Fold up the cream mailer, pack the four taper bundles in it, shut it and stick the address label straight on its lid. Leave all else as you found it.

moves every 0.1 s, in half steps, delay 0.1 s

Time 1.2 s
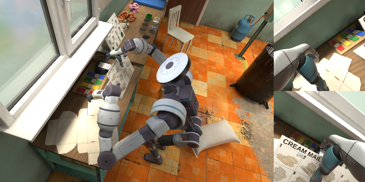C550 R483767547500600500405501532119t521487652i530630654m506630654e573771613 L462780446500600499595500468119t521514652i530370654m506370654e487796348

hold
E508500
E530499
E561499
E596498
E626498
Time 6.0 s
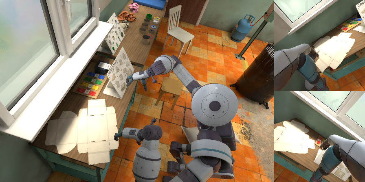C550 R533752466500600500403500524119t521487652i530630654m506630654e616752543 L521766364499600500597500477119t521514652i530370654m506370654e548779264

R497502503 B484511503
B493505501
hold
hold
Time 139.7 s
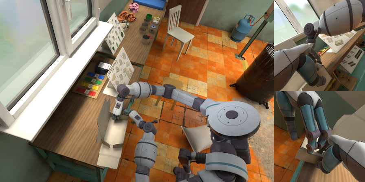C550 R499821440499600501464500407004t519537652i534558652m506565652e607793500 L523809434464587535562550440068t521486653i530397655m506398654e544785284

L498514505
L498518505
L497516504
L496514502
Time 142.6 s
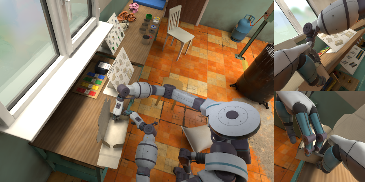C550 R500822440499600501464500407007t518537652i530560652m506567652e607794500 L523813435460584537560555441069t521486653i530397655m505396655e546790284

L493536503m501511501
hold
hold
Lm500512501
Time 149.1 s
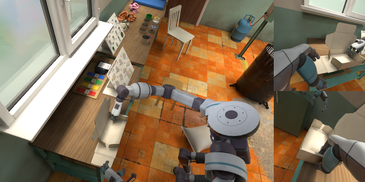C550 R498823440501600502458502409014t517533652i529563653m507571654e607793500 L501802335514576563596505473093t521499653i530386655m505386654e598755211

R502500495502496499500t504491500i500520500m499514500
R502500495502496499500t502491501i500519502m499513501
R502500495502496499500t501491501i501513502m500512501
R502500495t500492501i501511501m500510501
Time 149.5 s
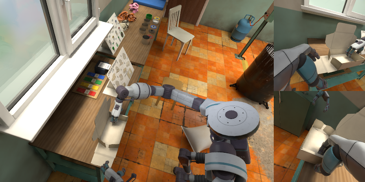C550 R498823438502600504461504408046t521522653i529588655m506588655e606793499 L501802335514576563596505473093t521499653i530386655m505386654e598755211

R502500495500496500500t500495500
R502500495502496499500t500499500m500503500
R502500495502496499500t500501500
R501500493502496499500t500502500
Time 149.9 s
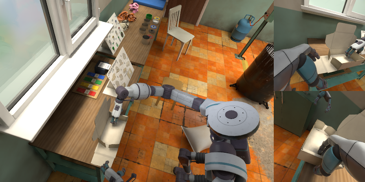C550 R498823438502600505463505407056t521518653i530594655m506594655e605793498 L501802335514576563596505473093t521499653i530386655m505386654e598755211

R504500494502496499500t500503500
R504500494502496499500
R502500495502496499500
R501502493502496499500
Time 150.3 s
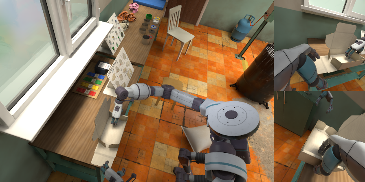C550 R499823436502600506466506406053t521521654i530594655m506594655e604793498 L501802335514576563596505473093t521499653i530386655m505386654e598755211

R500504496502496499500
R501506497
R501508497t500501500
R502512499
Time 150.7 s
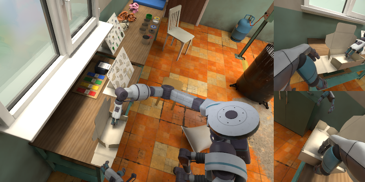C550 R499824436502600507468507406053t521521654i530594655m506594655e604793497 L501802335514576563596505473093t521499653i530386655m505386654e598755211

R500514500
R500514500
R500514500
R501518502t501502499
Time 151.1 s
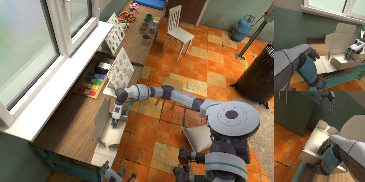C550 R499825435502600506467506406053t521521654i530593654m506594655e604794497 L501802335514576563596505473093t521499653i530386655m505386654e598755211

R499520503
R499522503
Rm500501500
Ri499502501
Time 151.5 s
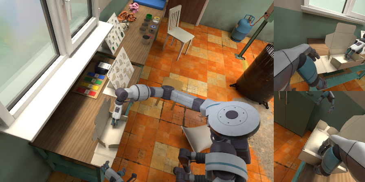C550 R499825435502600505468505406052t521521653i530593654m506594654e604794497 L501802335513576563596505473093t521499653i530386655m505386654e598755211

hold
Rt500503500
Ri499503501 L496508497
Re501496502 L494538478503500496500
R498524501 L493574457507498492500
R498526501i500504500 L491594444510498489500
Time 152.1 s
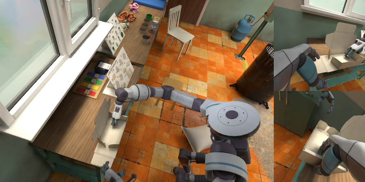C550 R499825435502600504468505405052t521521653i530593655m506594655e604793497 L501806332515576564596504473093t521499653i530386655m506386654e600755210

L493596448510498489500
R499526503505500497500 L493592472506498490500
Rt501504500 L499590498500498491500e483518510
L502588519498498492500e471522518
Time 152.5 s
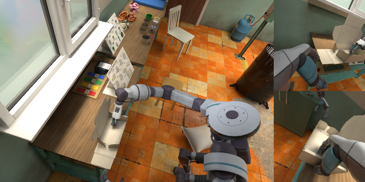C550 R499825435502600504468505405053t521521653i530593654m506595654e604794497 L501824324519570568597499474093t521499653i530386655m506386654e600758210

Ri499505501 L502576528497498493500e471522518
Rt501504501 L509552542497500495500e473520517
L512522557
Ri500505502m500499501 L515504564
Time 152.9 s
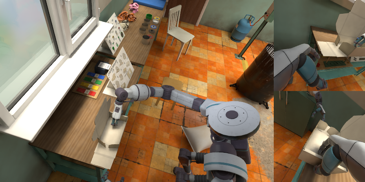C550 R499825435502600504468505405053t521521654i530593654m506595654e604794497 L503837331522570568597495475093t521499653i530386655m506386654e594762214

L516498566499500503500
Rt501504499 L517494563
Ri500506501 L517490563502500504500
L514484562503500505500
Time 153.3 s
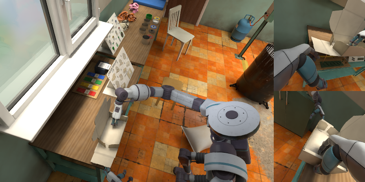C550 R499825435502600504468504405052t522521654i530593655m506595655e604794497 L507836344521571568597496475093t521499653i529386655m505386654e590764217

L513478560501500506500
Ri500507501 L514466549501494506500i501499500
Rm499499500 L512454534500486504500
L509454529502476504500
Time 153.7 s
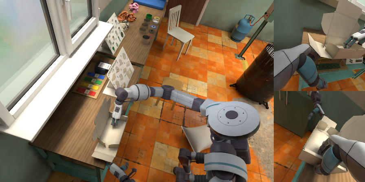C550 R499825435502600504468504405052t522521654i530593655m506594655e604794497 L509830354516570569598500478093t521499653i529385655m505386654e588766218

Rt500504499 L504456531503470505500
Rt500505499i499508501 L500474524503478505500i503500500e504532505
Le504520503
Rt500506499i499509501m501501500
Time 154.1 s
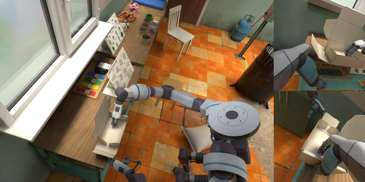C550 R499824435502600503468503405053t521520653i530593655m505593655e604794497 L510823359502569572600502495093t521499653i528386655m505386654e589771219

Rm501501499 Li504500500
Ri500509501
Rt501506499m500501500 Le496488500
Ri500509501 Le492482502
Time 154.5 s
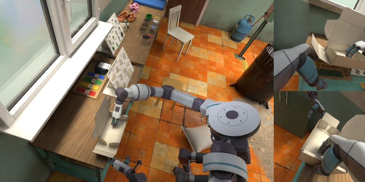C550 R499824435502600503468503405053t521521653i530593654m506594654e604794497 L510823359502569572600502495093t521499653i529386655m505386654e589770219

Rt501507499i500510501 Li504499500e491476500
L498500505e491476500
L498498505499504503500e490476503
Rm500499500 Li503499500e490476503
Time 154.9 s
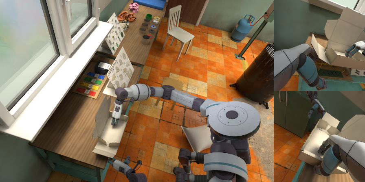C550 R499824436502600503468503405053t522521653i530593654m506595654e604794497 L510823359502569572600502495093t521499653i530386654m505386654e587766219

Le490476503
Le490474503
Rt500507500i500510502 Le489476505
Le489476505
